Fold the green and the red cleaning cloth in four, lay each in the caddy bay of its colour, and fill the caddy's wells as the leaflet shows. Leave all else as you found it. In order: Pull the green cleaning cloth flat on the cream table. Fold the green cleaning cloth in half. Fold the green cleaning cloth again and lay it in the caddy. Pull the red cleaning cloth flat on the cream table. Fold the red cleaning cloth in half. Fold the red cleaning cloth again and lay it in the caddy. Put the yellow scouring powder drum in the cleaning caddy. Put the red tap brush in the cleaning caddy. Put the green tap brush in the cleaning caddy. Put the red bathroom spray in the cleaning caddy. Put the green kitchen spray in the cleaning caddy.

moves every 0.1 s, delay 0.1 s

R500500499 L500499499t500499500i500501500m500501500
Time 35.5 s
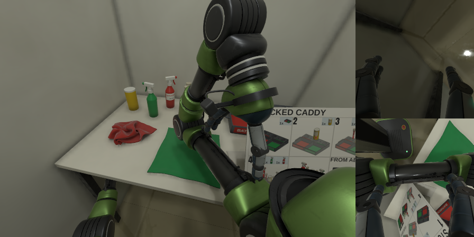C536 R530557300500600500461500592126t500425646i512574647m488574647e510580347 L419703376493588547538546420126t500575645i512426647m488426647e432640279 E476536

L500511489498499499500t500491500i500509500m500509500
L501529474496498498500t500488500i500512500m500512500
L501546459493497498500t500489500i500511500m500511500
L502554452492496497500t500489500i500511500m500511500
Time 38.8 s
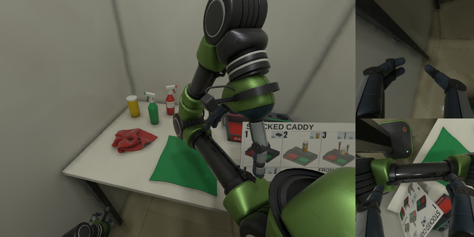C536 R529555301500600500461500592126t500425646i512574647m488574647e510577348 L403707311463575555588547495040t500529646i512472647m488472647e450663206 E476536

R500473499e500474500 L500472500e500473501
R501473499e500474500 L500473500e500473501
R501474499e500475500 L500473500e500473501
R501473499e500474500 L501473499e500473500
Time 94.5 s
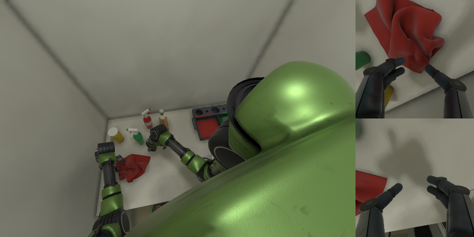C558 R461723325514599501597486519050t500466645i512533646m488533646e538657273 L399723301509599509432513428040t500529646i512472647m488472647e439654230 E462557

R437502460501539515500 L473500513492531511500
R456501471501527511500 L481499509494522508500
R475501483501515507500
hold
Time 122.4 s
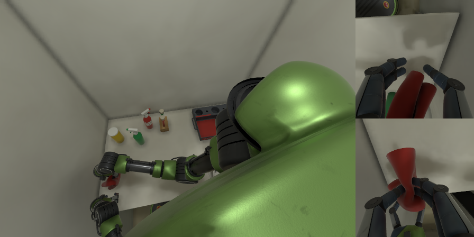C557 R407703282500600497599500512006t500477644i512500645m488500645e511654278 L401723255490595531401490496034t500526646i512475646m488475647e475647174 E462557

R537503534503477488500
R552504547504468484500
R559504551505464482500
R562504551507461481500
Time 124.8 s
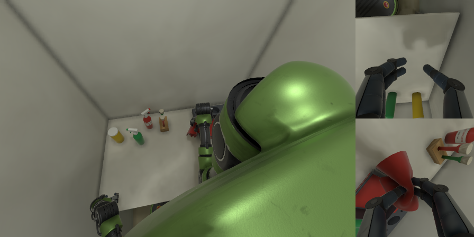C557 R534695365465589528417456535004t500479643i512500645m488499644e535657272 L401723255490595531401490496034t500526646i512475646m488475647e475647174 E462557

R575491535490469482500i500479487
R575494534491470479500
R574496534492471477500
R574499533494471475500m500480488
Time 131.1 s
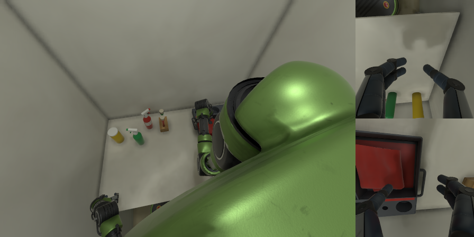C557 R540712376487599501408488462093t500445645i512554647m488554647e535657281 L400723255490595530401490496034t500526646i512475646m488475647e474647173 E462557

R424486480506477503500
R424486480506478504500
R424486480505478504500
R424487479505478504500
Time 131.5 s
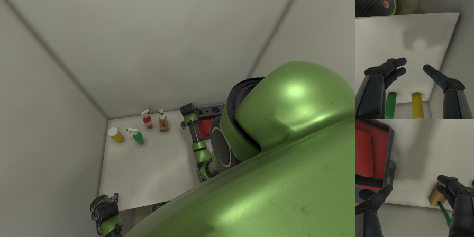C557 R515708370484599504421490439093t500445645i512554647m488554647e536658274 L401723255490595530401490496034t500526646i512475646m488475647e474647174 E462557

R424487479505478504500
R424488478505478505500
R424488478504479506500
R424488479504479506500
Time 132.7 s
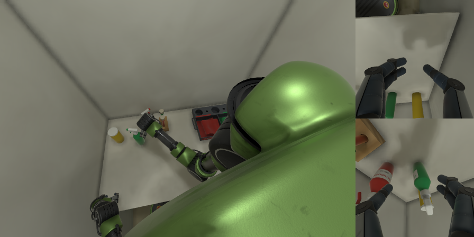C557 R442697353467594502479494402093t500445645i512554647m488554647e525657283 L401723255490595530401490496034t500526646i512475646m488475647e475647174 E462557

R421495500503481508500
R421496503502481508500
R421498506502482508500
R422499508501482508500
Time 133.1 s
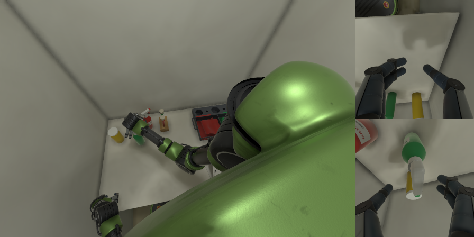C557 R416695353460592497501497400093t500445645i512554647m488554647e511653291 L401723255490595530401490496034t500526646i512475646m488475647e475647174 E462557

R424502509501483509500
R429505510501484509500
R448512508501488507500
R469518505
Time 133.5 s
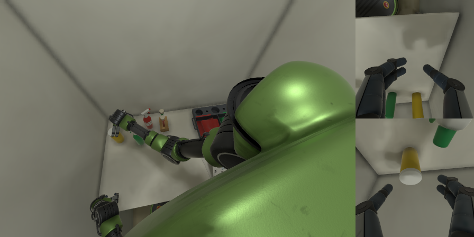C557 R388697355453588488523499403093t500445645i512554647m488554647e491642302 L401723255490595530401490496034t500526646i512475646m488475647e475647173 E462557

R488517502
hold
R501502500500500501500
hold
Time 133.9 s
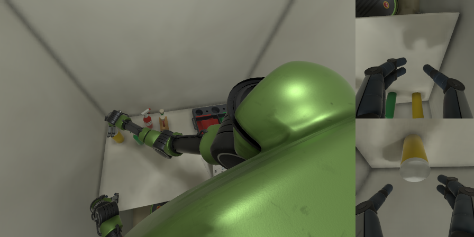C557 R383701356452587486527500404093t500445645i512554647m488554647e488639303 L401723255490595531401490496034t500526646i512475646m488475647e475647173 E462557

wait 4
R501499500
R502499500
hold
hold
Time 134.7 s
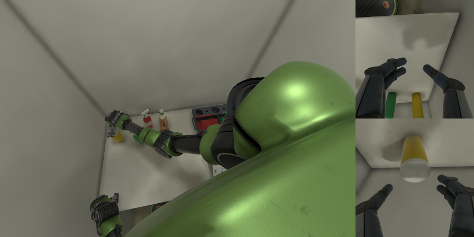C557 R383701356451586486527500404093t500445645i512554647m488554647e488639304 L401723255490595531401490496034t500526646i512475646m488475647e475647173 E462557

R501499500
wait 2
R505507499t500502500i500499500
R508516499t500511501i500492501m500493501
R509525498t500504500i500497500m500497500
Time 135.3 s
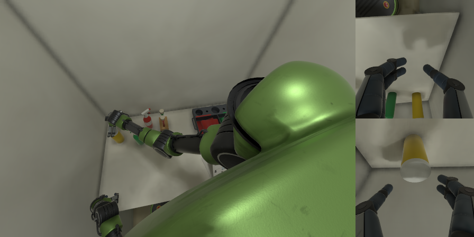C557 R383702357451586486527500404092t500445645i512554647m488554647e488640304 L401723255490595531401490496034t500526646i512475646m488475647e475647173 E462557

R506528499t500509500i500493500m500493500
R503527499t500498499i500500499m500500499
R501522500t500497500i500501500
R501514500i500502500
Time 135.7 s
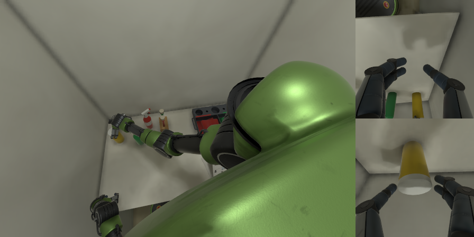C557 R385712356452586486527500404080t500452645i512548646m488549647e487639304 L401723255490595531401490496034t500526646i512475646m488475647e475647173 E462557

hold
hold
hold
Rt500504500i500496500m500495500
Ri500495500
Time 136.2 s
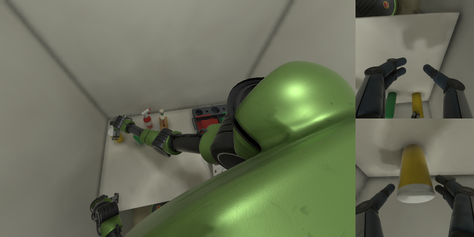C557 R385714356452586486527500404083t500450646i512549647m488549646e487638305 L401723255490595531401490496034t500526646i512475646m488475647e475647173 E462557

Rt500505500i500495500m500494500
Rt500505500i500495500m500495500
Rt500505500i500495500m500495500
Rt500505500i500495500m500495500
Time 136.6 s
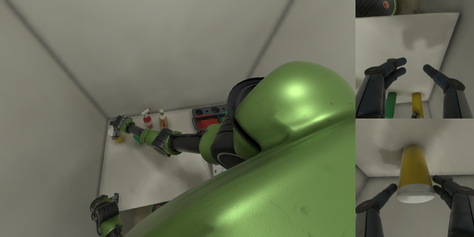C557 R385714356452586486527500404070t500456646i512543647m488543646e487638305 L401723255490595531401490496034t500526646i512475646m488475647e475647173 E462557

Rt500505500i500495500m500495500
Rt500505500i500495500m500500501
Rt500506499m500495500
Rt500520496i500485498m500484498
Rt500532491i500475495m500474495
Rt500535490i500472494m500471494
R501496499t500535489i500470493m500469493
R503482501501501500500
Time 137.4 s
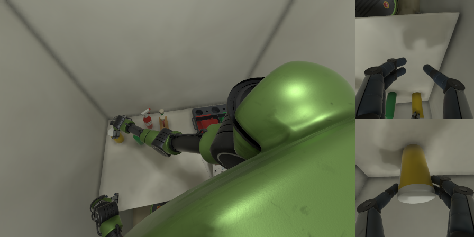C557 R385714356452586486527500404062t500461645i512540647m488541647e487638305 L401723255490595531401490496034t500526646i512475646m488475647e475647173 E462557

R507465503501502500500
R517449510501506500500
R528441517501509499500
R538437522501512499500
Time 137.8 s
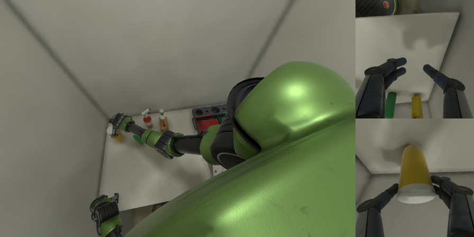C557 R387706357452587488525500403062t500462645i512539647m488541647e491641303 L401723255490595531401490496034t500526646i512475646m488475647e476647173 E462557

R543436524501514499500
R547437523500515499500
R549438522499515498500
R553441518498515498500
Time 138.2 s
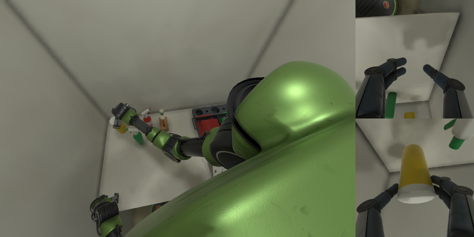C557 R401684366451587497508501400062t500462645i512539647m488541647e501647300 L401723255490595531401490496034t500526646i512475646m488475647e475647173 E462557

R557445513497514497500
R563451507495514497500
R568457503493514497500
R573467500492514497500
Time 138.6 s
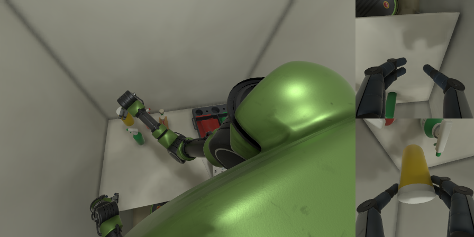C557 R417668370453588502494498400062t500462645i512539647m488541647e505649300 L401723255490595531401490496034t500526646i512475646m488475647e475647173 E462557

R576476499492513497500
R579486501492512496500
R580492504492512497500
R580497509493512497500
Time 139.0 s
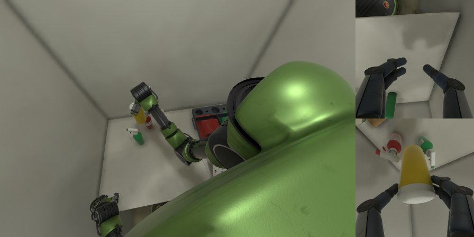C557 R441659370456590501478490403062t500462645i512539647m488541647e513652299 L401723255490595531401490496034t500526646i512475646m488475647e475647173 E462557

R579501513495512498500
R579505518496513499500
R578508522498513499500
R577510525499513499500
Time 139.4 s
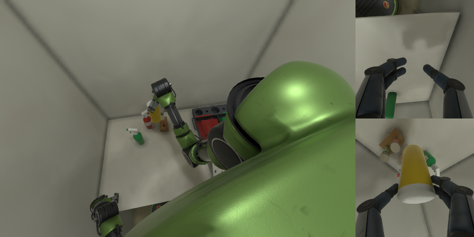C557 R470659375457590501463484408062t500462645i512539647m488541647e524655296 L401723255490595531401490496034t500526646i512475646m488475647e475647173 E462557

R575512526500513499500
R574513528501514499500
R573514529502514499500
R572515529503514499500
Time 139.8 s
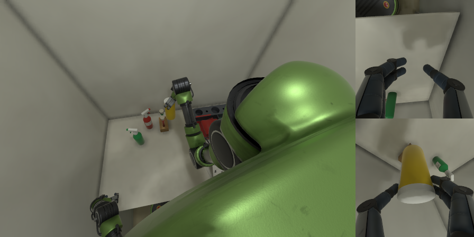C557 R492663383458591506452484414062t500462645i512539647m488541647e529655294 L401723255490595531401490496034t500526646i512475646m488475647e475647173 E462557

R572516530504514499500
R572518529504514499500
R572519529505515499500
R571520529505515499500
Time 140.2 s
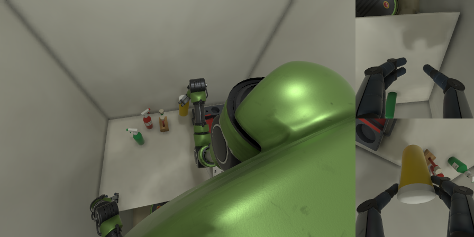C557 R515669393460590516439487422062t500462645i512539647m488541647e534656294 L401723255490595531401490496034t500526646i512475646m488475647e475647173 E462557

R571520528505515499500
R571521527505515499500
R571521526506515498500
R571522525506515498500
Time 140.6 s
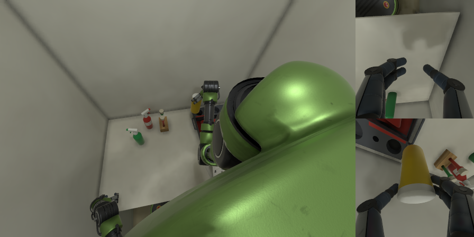C557 R539676403464590526427490433062t500462645i512539647m488541647e537655296 L400723255490595531401490496034t500526646i512475646m488475647e474647173 E462557

R571523524506515498500
R572523524506516498500
R571524522506516497500
R568524521505515497500
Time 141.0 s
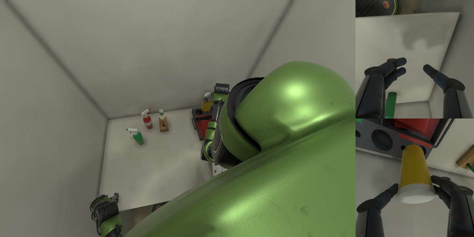C557 R562684411471588537416495446062t500462645i512539647m488541647e542654300 L400723255490595530401490496034t500526646i512475646m488475647e474647173 E462557

R560525518505513497500
R542525512504509498500
R523524506
R508516501501502499500
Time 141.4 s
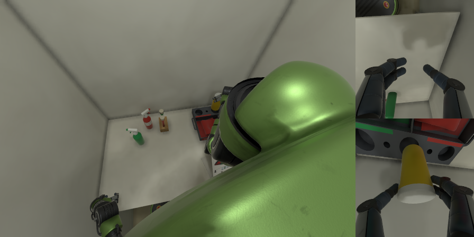C558 R584694418480587546409500459062t500462645i512539647m488541647e547652305 L400723255490595530401490496034t500526646i512475646m488475647e474647173 E462557

hold
R500501499
hold
R500498499
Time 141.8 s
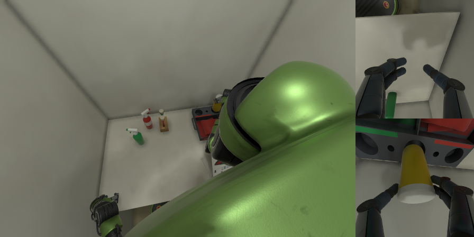C558 R585698419481587546408500460062t500462645i512539647m488541647e547651306 L400723255490595530401490496034t500526646i512475646m488475647e474647173 E462557

hold
hold
hold
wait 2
R499497497
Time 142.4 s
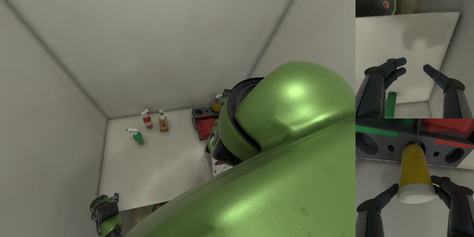C558 R585698419481587546408501460062t500462645i512539647m488541647e547651306 L400723255490595530401490496034t500526646i512475646m488475647e474647173 E462557

hold
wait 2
R499498498
R498499497499501501500
R498499495
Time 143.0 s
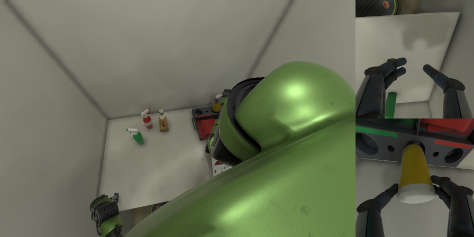C558 R585698418481587546408500461062t500462645i512539647m488541647e547652305 L400723255490595530401490496034t500526646i512475646m488475647e474647173 E462557

R498501495499500502500
R499503495499500501500
R499505497
R500505498
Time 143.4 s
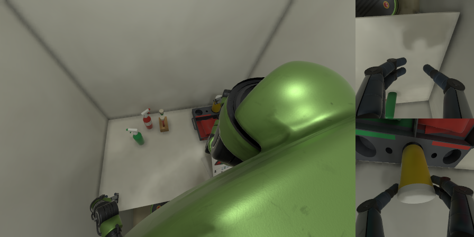C558 R584699417480587545408499461062t500462645i512539647m488541647e547652305 L400723255490595530401490496034t500526646i512475646m488475647e474647173 E462557

R499505498
R500505498
R499505498
R500505498
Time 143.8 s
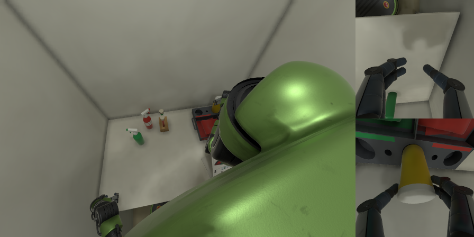C558 R584701417480587545408499461062t500462645i512539647m488541647e547652305 L400723255490595530401490496034t500526646i512475646m488475647e474647173 E462557

R500503498
hold
Rt500534491m500469492
hold
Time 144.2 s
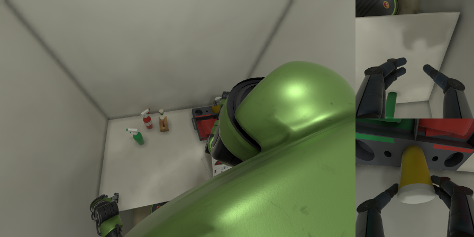C558 R584703417480587545408499461062t500461645i512539647m488540647e547652305 L400723255490595530401490496034t500526646i512475646m488475647e474647173 E462557

hold
R500507499
R500516499
R500522499
R500522498
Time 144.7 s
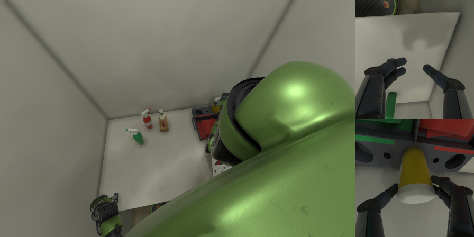C557 R584706417480587545408498461062t500461645i512539647m488540646e547652306 L400723255490595530401490496034t500526646i512475646m488475647e474647173 E462557

R499518498
R499514498
hold
R500503498
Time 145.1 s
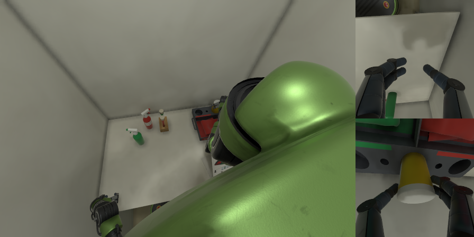C558 R584713417480587545408499461062t500461645i512539647m488540646e547651306 L400723255490595530401490496034t500526646i512475646m488475647e474647173 E462557

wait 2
R500499499
hold
R500500499t500518497i500485498m500484498
Rt500499500i500499500m500499500
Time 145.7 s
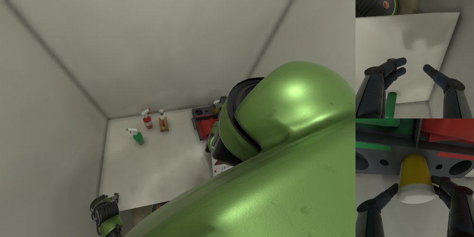C557 R584714418480587545408499461065t500459645i512540647m488542647e548651307 L400723255490595530401490496034t500526646i512475646m488475647e474647173 E462557

Rt500499500i500501500m500501500
Rt500498500i500502500m500502500
Rt500497500i500503500m500503500
Rt500492500i500508500m500507500
Rt500491500i500508500m500508500
Rt500494500i500505500m500504500
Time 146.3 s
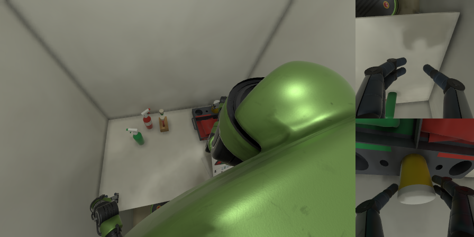C557 R584714417480587545408499461072t500456645i512544647m488545647e548651306 L400723255490595530401490496034t500526646i512475646m488475647e474647173 E462557

hold
hold
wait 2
R499480499t500509501i500492500m500492500
R496462498t500513501i500488500m500488500
